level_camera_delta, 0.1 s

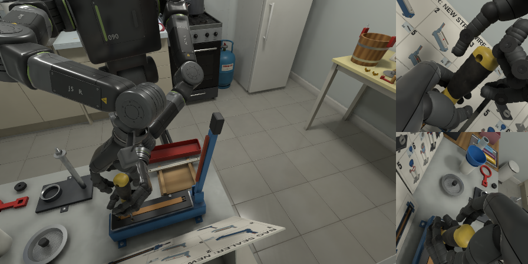R -186 405 263, 9 100 -3, -99 9 -11, 47, tips 15 15 125, 23 77 126, 7 75 125, -10 40 66, -22 40 59. L -211 470 238, -56 17 -81, -82 0 57, 8, tips 15 -35 125, 24 -58 125, 7 -58 125, -10 -40 66, -22 -39 60. Base. Camera 659, -1 68 74, 100 1 0

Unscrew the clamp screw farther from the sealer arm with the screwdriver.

R499503500500499500492t500504500i500494500m500495500r500500500l500500499 L499500500500500500499t500500500i500500500r500500500l500500500 B500500500
